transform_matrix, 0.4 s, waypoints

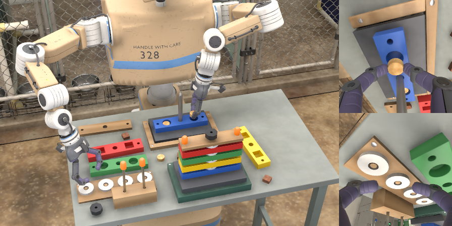R 522 -344 902, 30 35 -89, -75 66 1, 48, tips 0 -33 130, 0 32 130. L 319 53 938, -4 -20 -98, 98 -17 0, 20, tips 0 19 145, 0 -18 146. Base. Camera 1748 -357 2168, -75 17 -64, 22 97 -1
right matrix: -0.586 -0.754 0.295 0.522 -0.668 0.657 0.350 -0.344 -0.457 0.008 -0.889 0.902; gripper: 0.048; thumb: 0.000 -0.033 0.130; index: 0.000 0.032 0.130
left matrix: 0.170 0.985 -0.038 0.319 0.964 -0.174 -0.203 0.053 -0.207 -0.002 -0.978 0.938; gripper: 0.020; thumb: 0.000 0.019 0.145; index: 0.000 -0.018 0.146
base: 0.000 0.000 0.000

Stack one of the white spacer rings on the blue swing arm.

right matrix: -0.672 -0.642 0.369 0.545 -0.561 0.767 0.312 -0.377 -0.483 0.003 -0.875 0.886; gripper: 0.047; thumb: 0.000 -0.032 0.130
left matrix: 0.170 0.985 -0.038 0.319 0.963 -0.174 -0.204 0.053 -0.207 -0.002 -0.978 0.938; gripper: 0.005; thumb: 0.000 0.011 0.143; index: 0.000 -0.007 0.142
